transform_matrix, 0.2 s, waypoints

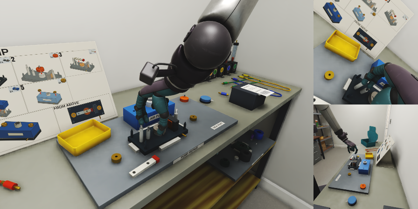R 439 278 111, 0 0 -100, 96 27 0, 48, tips 15 16 124, 24 78 126, 6 79 125, -10 40 66, -22 39 59. Camera 72 455 369, 80 -41 -45, -43 -90 5
matrix: -0.265 0.964 0.002 0.439 0.964 0.265 -0.001 0.278 -0.002 0.001 -1.000 0.111; gripper: 0.048; thumb: 0.015 0.016 0.124; index: 0.024 0.078 0.126; middle: 0.006 0.079 0.125; ring: -0.010 0.040 0.066; little: -0.022 0.039 0.059

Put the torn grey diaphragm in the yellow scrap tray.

matrix: -0.265 0.964 0.000 0.488 0.964 0.265 -0.002 0.233 -0.002 0.000 -1.000 0.106; index: 0.024 0.079 0.125; middle: 0.007 0.079 0.125; little: -0.021 0.039 0.059
